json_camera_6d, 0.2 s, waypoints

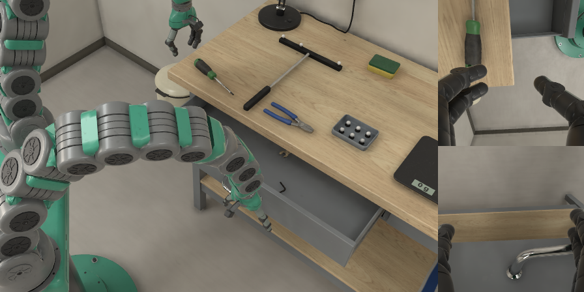R 85 200 1416, 9 54 83, -77 -49 40, 126, tips 0 -75 146, 12 74 147, -12 75 147. L -112 -315 1524, -2 66 75, -74 50 -45, 53, tips 0 35 146, 12 -35 146, -12 -34 146. Camera 1236, 2 -66 -75
{"right": {"position": [0.085, 0.200, 1.416], "rotation": [-0.630, 0.679, -0.376, -0.771, -0.493, 0.403], "gripper": 0.126, "thumb": [0.000, -0.075, 0.146], "index": [0.012, 0.074, 0.147], "middle": [-0.012, 0.075, 0.147]}, "left": {"position": [-0.112, -0.315, 1.524], "rotation": [0.678, 0.561, -0.476, -0.735, 0.503, -0.454], "gripper": 0.053, "thumb": [0.000, 0.035, 0.146], "index": [0.012, -0.035, 0.146], "middle": [-0.012, -0.034, 0.146]}}

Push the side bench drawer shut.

{"right": {"position": [0.114, 0.174, 1.440], "rotation": [-0.636, 0.705, -0.316, -0.760, -0.501, 0.414], "gripper": 0.126, "thumb": [0.000, -0.075, 0.146], "index": [0.012, 0.074, 0.147], "middle": [-0.012, 0.075, 0.147]}, "left": {"position": [-0.112, -0.315, 1.524], "rotation": [0.678, 0.560, -0.476, -0.735, 0.502, -0.455], "gripper": 0.053, "thumb": [0.000, 0.035, 0.146], "index": [0.012, -0.034, 0.146], "middle": [-0.012, -0.035, 0.147]}}
